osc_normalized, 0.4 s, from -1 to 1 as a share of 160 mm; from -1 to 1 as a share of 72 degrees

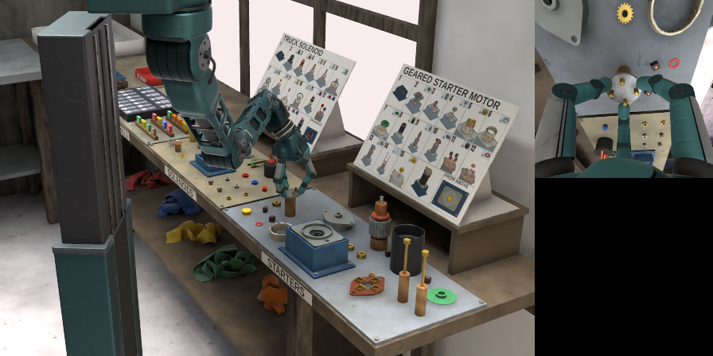R 282 448 79, 0 0 -100, -100 6 0, 40, tips 0 -28 152, 25 14 152, -25 15 152. Base. Camera 340 -1473 951, -6 91 -40, 100 6 0

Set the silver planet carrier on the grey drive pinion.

[0.001, 0.002, 0.007, 0.000, 0.000, 0.000, 0.69, 0.000, 0.081, -0.031, -0.095, -0.062, -0.052, 0.093, -0.061, -0.052, 0.000, 0.000, 0.000]
